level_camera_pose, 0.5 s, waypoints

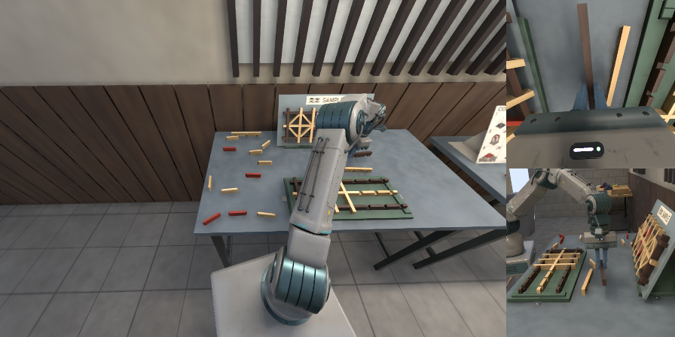R 459 557 620, 0 100 0, 15 0 -99, 11. Base. Camera 622, 0 73 69, 100 0 0
R615639405500600500515500401011 B500500500

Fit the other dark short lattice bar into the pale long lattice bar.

R626636381500600500565500424000
